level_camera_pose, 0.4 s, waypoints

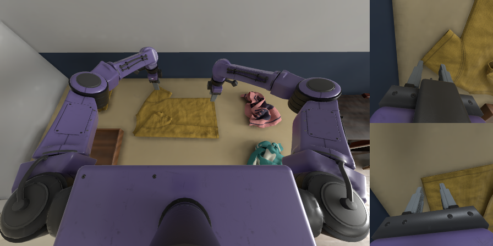R 169 623 460, 0 100 0, -1 0 -100, 42. L -178 624 549, 0 100 2, 0 2 -100, 42. Base. Head 0 66. Camera 1481, 0 91 41, 100 0 0
R542656365500600500499500400042 L456656387500600502500502400042 B500500500 E500500

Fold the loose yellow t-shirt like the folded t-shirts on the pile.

R542658363500600498500498400042 L456659387500600501500501400042
